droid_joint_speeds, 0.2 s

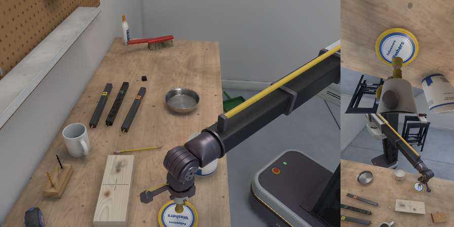R joints -89 87 254 254 0 -87 4, 70 987 47, 0 0 -100, 100 -8 0, 0. Torso joints 687. Camera -246 1276 746, 60 -49 -64, -63 -78 0

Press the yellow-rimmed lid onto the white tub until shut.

[0.00, -0.10, 0.005, 0.005, 0.00, 0.10, 0.00, 1.00, 0.000]
